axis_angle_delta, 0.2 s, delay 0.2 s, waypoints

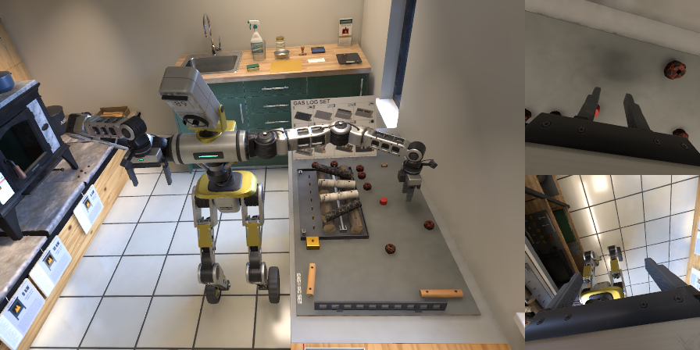R 303 -157 340, 0 0 -100, 0 -100 0, 110. L 117 779 79, 0 0 -100, 100 -1 0, 42. Base. Camera 1224 332 1037, -80 -9 -60, -5 99 -9

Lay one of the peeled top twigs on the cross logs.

right position: 0.1 0.0 0.0; rotation: 0.00 1.00 -0.03 0.1
left position: 0.0 0.0 0.0
base: 12.0 0.0 -0.2
